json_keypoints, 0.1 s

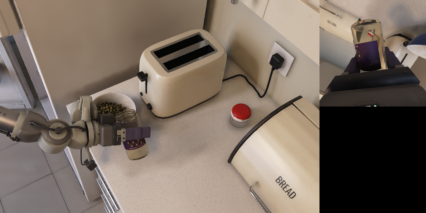R 653 141 1047, 93 -16 -34, -8 80 -60, 65. Camera 425 -318 1808, 33 52 -79, 86 -51 2
{"arm": {"points": [541.9, 160.0, 1087.8, 656.4, 106.8, 1072.1, 649.5, 174.3, 1021.5]}}

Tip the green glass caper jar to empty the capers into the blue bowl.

{"arm": {"points": [573.4, 92.5, 1086.5, 682.6, 36.5, 1059.4, 685.6, 105.8, 1031.5]}}
